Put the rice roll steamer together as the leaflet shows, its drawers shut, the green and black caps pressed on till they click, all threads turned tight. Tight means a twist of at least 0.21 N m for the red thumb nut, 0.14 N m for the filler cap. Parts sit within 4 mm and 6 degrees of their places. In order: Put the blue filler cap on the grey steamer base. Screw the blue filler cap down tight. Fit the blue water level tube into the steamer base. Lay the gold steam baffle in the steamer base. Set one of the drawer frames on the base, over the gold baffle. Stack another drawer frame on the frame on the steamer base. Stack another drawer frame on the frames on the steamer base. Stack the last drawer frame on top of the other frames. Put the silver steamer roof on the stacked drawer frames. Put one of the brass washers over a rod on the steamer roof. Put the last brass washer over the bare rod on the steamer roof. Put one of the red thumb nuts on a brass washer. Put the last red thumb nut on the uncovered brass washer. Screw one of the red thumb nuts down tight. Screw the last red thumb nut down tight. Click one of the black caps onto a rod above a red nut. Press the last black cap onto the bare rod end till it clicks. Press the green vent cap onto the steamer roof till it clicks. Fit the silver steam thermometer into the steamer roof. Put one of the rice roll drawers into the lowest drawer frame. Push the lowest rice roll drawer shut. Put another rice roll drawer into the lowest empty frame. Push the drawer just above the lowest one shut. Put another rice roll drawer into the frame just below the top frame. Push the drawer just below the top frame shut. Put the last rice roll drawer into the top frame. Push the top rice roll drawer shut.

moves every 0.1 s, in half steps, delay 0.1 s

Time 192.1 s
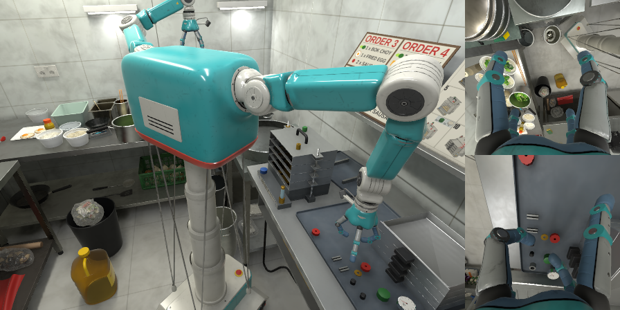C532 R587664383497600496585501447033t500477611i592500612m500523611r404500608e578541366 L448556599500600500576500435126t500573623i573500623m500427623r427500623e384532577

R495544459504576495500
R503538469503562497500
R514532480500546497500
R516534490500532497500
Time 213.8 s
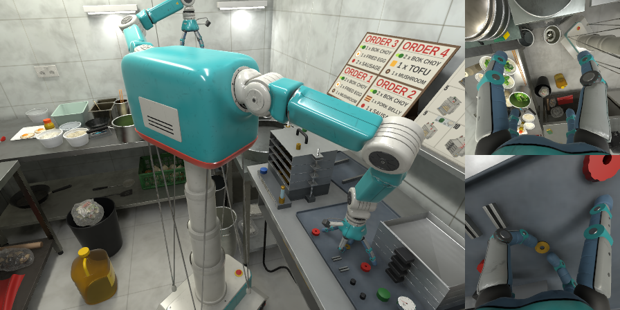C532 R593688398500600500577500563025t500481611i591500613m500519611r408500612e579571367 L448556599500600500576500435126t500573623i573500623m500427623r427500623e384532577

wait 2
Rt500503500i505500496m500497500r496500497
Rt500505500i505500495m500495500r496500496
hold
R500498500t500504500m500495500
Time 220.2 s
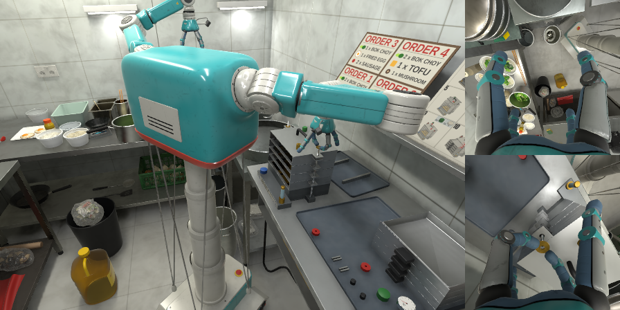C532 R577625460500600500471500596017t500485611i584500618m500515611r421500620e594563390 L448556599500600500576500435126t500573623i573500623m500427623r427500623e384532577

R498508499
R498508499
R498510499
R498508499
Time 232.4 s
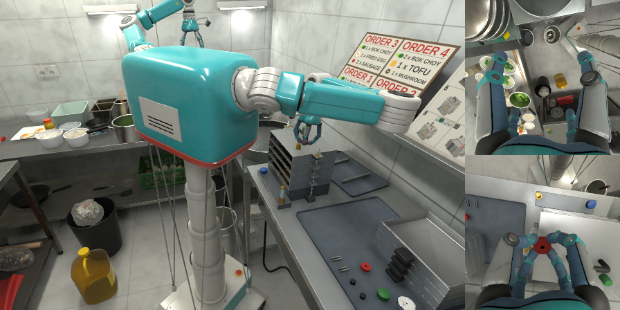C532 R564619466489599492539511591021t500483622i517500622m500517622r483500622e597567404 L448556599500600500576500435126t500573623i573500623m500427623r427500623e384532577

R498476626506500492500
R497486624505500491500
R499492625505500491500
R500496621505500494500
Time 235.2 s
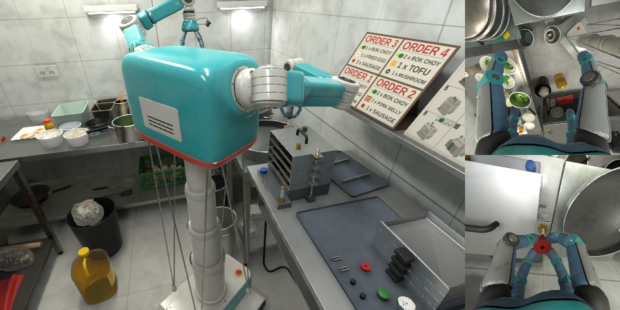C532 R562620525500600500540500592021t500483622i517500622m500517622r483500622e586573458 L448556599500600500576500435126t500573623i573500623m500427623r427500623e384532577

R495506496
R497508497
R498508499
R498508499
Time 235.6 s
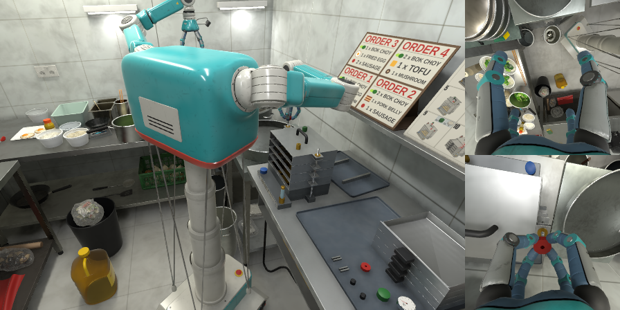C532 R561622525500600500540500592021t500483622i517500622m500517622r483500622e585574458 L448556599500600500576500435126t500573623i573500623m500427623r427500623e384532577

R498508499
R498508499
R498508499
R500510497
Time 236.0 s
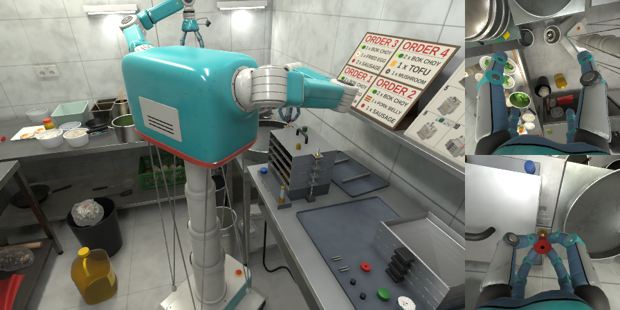C532 R561624525500600500540500592021t500483622i517500622m500517622r483500622e585575458 L448556599500600500576500435126t500573623i573500623m500427623r427500623e384532577

R500510497
R498508499
R498508499
R498508499
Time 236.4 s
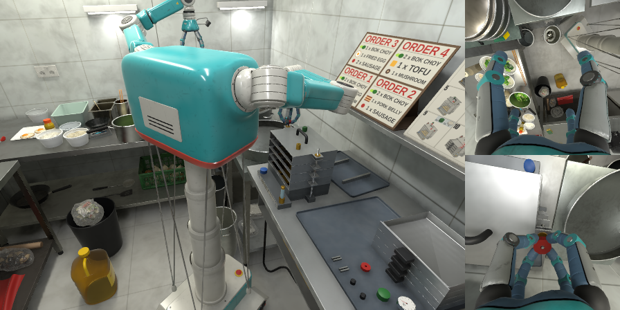C532 R561627525500600500540500592021t500483622i517500622m500517622r483500622e585577458 L448556599500600500576500435126t500573623i573500623m500427623r427500623e384532577

R498506499
hold
hold
Rt500510495i484499492m500485493r516499492
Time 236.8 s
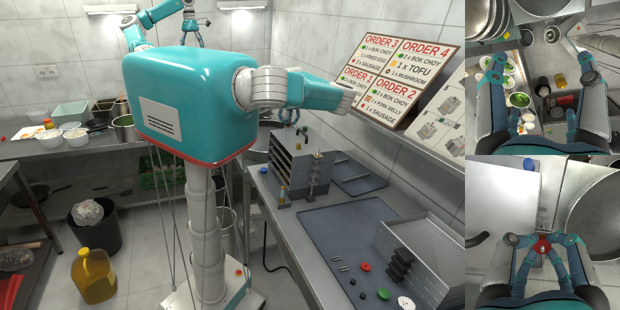C532 R561628525500600500540500592022t500483622i517500622m500518622r482500623e585578458 L448556599500600500576500435126t500573623i573500623m500427623r427500623e384532577

Rt500503499i494500498m500495498r506500498
Rt500499500i501500500m500501500r499500500
Rt500498500i502500500m500502500r498500500
Rt500497500i503500500m500503500r497500500
Rt500496500i504500500m500503500r497500500
Rt500494500i507500500m500507500r493500500
Rt500494500r494500500
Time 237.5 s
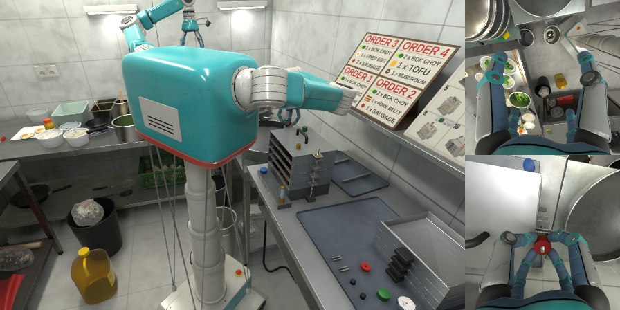C532 R561628525500600500540500592030t500478622i521500623m500521623r478500623e585578458 L448556599500600500576500435126t500573623i573500623m500427623r427500623e384532577

Rt500496500i505500500
Rt500498501
Rt500499501
hold
R500492497
R500472497
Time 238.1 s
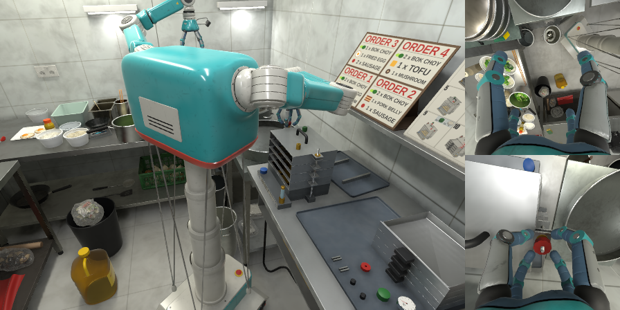C532 R561628525500600500540500592041t500473623i527500623m500527623r473500623e585577458 L448556599500600500576500435126t500573623i573500623m500427623r427500623e384532577

R500454497
R502452488
R505460473500498500500
R513466448502494501500e528482458
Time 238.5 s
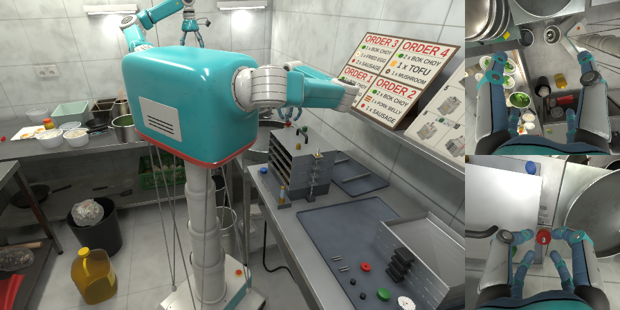C532 R561621524500600500540500592041t500473623i527500623m500527623r473500623e586574457 L448556599500600500576500435126t500573623i573500623m500427623r427500623e384532577

R519476422500490503500e537484432
R527482397499488502500
R533488381500486500500
R535494372500484500500
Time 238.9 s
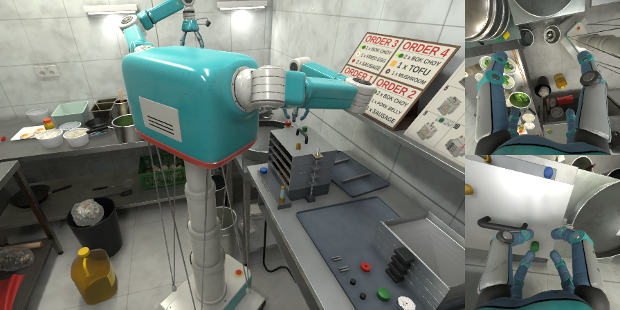C532 R566616508500600500534500594041t500473623i527500623m500527623r473500623e594571442 L448556599500600500576500435126t500573623i573500623m500427623r427500623e384532577

R536498368499484502500
R536502368499484502500
R537508369500484500500
R536516371500484500500
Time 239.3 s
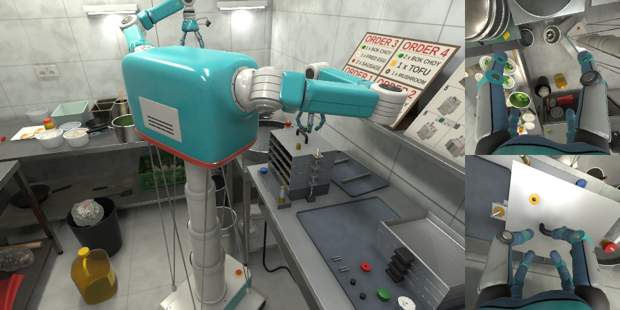C532 R574616480500600501522500598041t500473623i527500623m500527623r473500623e598566412 L448556599500600500576500435126t500573623i573500623m500427623r427500623e384532577

R535524372500484500500
R532530378500484500500
R530538384500484500500
R527550384500484500500
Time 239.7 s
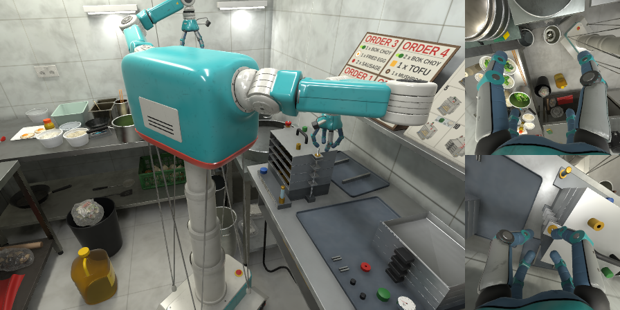C532 R581621453500600501510499600041t500473623i527500623m500527623r473500623e590552382 L448556599500600500576500435126t500573623i573500623m500427623r427500623e384532577

R526560383500482500500
R524566384498482499500
R522572385498482499500
R519574388500482500500
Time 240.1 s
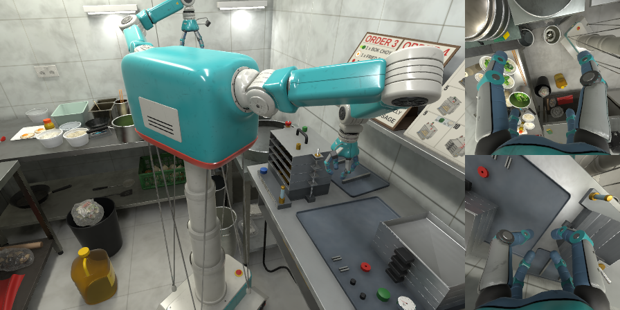C532 R587634427500600501497499600041t500473623i527500623m500527623r473500623e580537370 L447556599500600500576500435126t500573623i573500623m500427623r427500623e384532577

R518576389500482500500
R518576389498482499500
R519576391498484499500
R521574392500484500500
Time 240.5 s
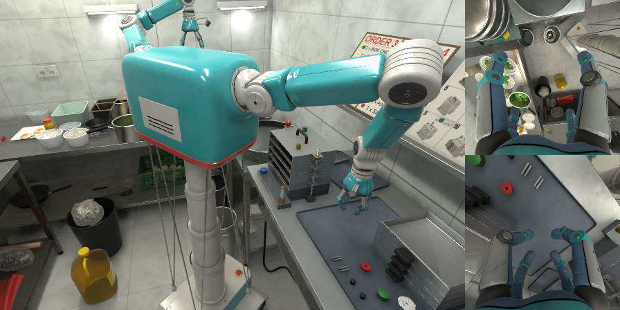C532 R592651403500600500483500599041t500473623i527500623m500527623r473500623e578536368 L448556599500600500576500435126t500573623i573500623m500427623r427500623e384532577

R521572397500484500500
R522566412498486499500
R520562427498488499500
R513556451498492499500
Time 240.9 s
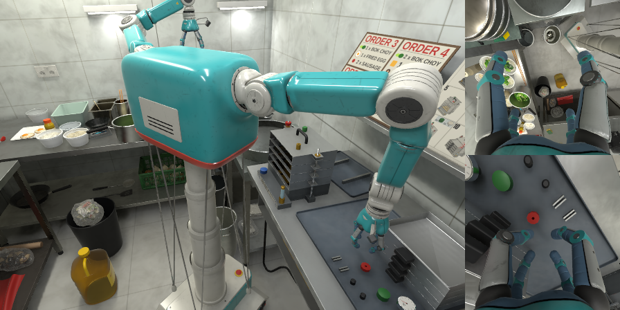C532 R597667382499600500472500596041t500473623i527500623m500527623r473500623e579546366 L448556599500600500576500435126t500573623i573500623m500427623r427500623e384532577

R506546471498496499500
R502524488
R500506497500498500500
hold
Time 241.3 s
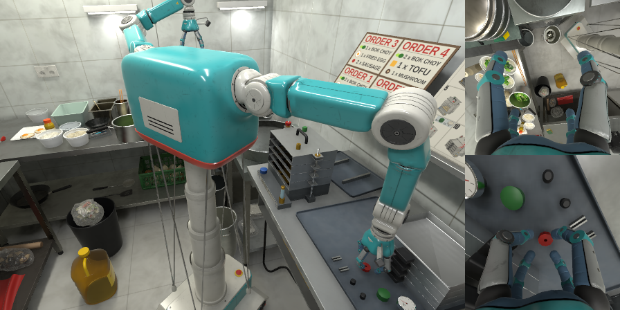C532 R599677374500600500469500595041t500473623i527500623m500527623r473500623e579556364 L448556599500600500576500435126t500573623i573500623m500427623r427500623e384532577

hold
hold
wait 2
R502498501
hold
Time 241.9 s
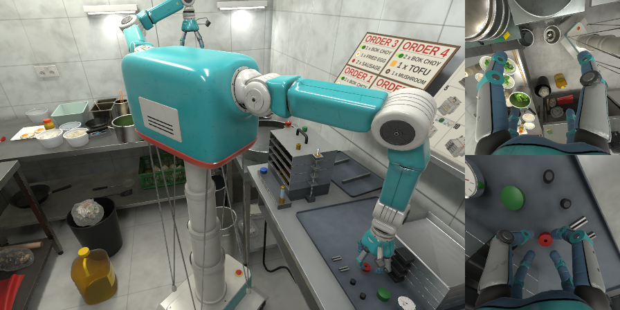C532 R599678374500600500468500595041t500473623i527500623m500527623r473500623e579556364 L448556599500600500576500435126t500573623i573500623m500427623r427500623e384532577

hold
hold
R498508506
R495518512
R495524509e506524508
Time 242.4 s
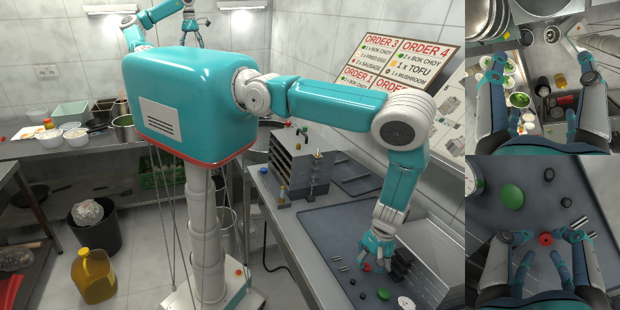C532 R599678375500600500468500595041t500473623i527500623m500527623r473500623e579557364 L447556599500600500576500435126t500573623i573500623m500427623r427500623e384532577

R496524505
R497520503
R497514500
hold
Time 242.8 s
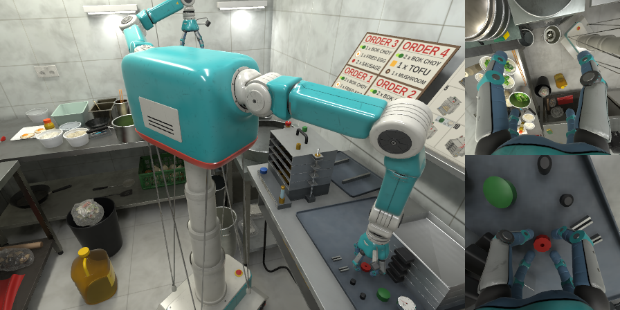C532 R598684377500600500468500595041t500473623i527500623m500527623r473500623e580562366 L448556599500600500576500435126t500573623i573500623m500427623r427500623e384532577

hold
R500498500
hold
Rt500504500i497500500m500497500r503500500
Rt500505500i496500500m500496500r504500500
Rt500505500r504500500
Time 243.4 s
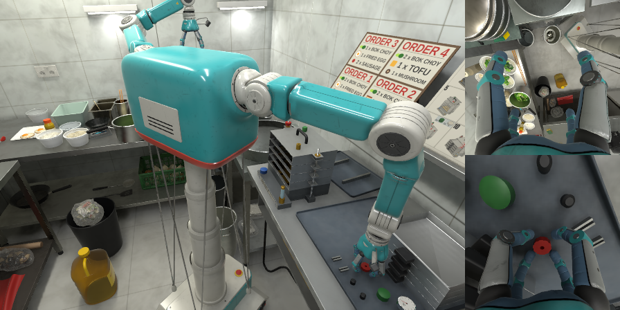C532 R598685377500600500468500595038t500475623i526500623m500526623r474500623e580563366 L448556599500600500576500435126t500573623i573500623m500427623r427500623e384532577

Rt500505500i496500500m500496500r504500500
Rt500505500i496500500m500496500r504500500
Rt500505500i496500500m500496500r504500500
Rt500505500i496500500m500496500r504500500
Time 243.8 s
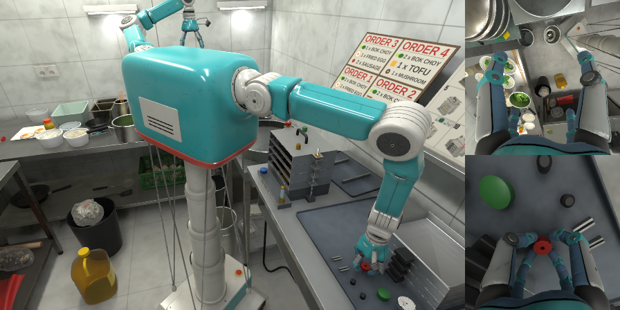C532 R598685377500600500468500595027t500481623i521500623m500521623r479500623e580563366 L448556599500600500576500435126t500573623i573500623m500427623r427500623e384532577

Rt500505500i496500500m500496500r504500500
Rt500500499i496500500m500501500r505500500
Rt500499499i495500500r499500500
Rt500505498i496500498m500494498r505500498
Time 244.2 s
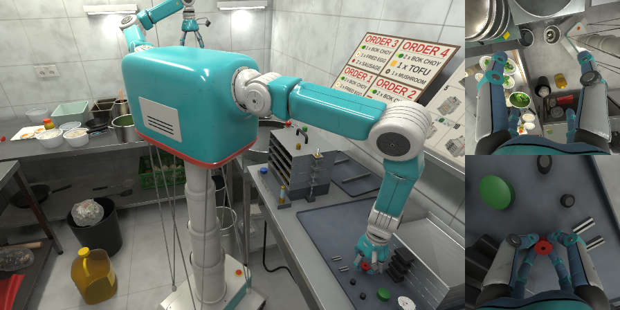C532 R598685377500600500468500595025t500483624i518500623m500521623r481500624e580563366 L448556599500600500576500435126t500573623i573500623m500427623r427500623e384532577

Rt500510497i490500495m500488496r511500495
hold
hold
Rt500508496
